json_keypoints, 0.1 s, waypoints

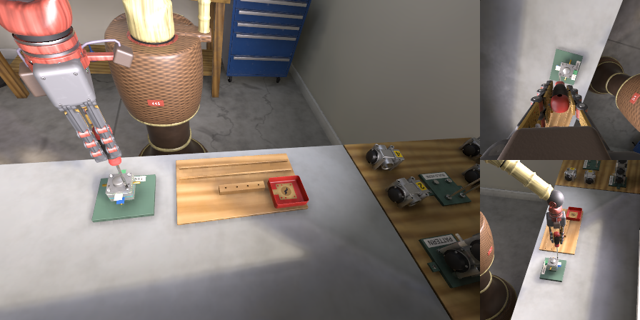R 634 -12 253, 0 2 -100, -93 -36 0, 30. Camera 952 172 601, -61 17 -77, 12 98 13
{"arm": {"points": [634.2, -13.9, 372.9, 657.1, -2.7, 252.9, 610.1, -20.7, 252.8]}}

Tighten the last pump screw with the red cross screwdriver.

{"arm": {"points": [636.2, -12.1, 373.2, 642.7, 7.8, 253.2, 625.4, -29.9, 253.2]}}
